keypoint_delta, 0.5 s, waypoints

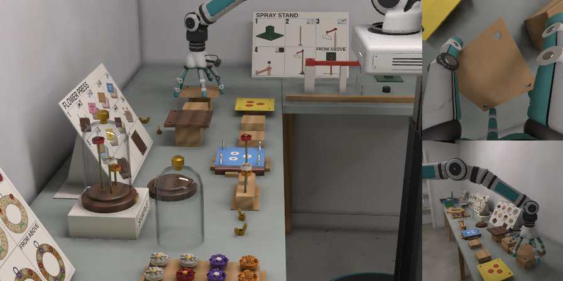R -58 646 2239, -1 100 0, -100 0 10, 158, tips 0 -90 147, 112 -36 129, 52 72 147, -53 73 147, -112 -37 129. Base. Camera 730, -1 35 94, 100 1 0

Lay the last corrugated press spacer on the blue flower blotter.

R499500500481498502523500498t500511500i500500500m497496500r507489499l500500500 B500500500
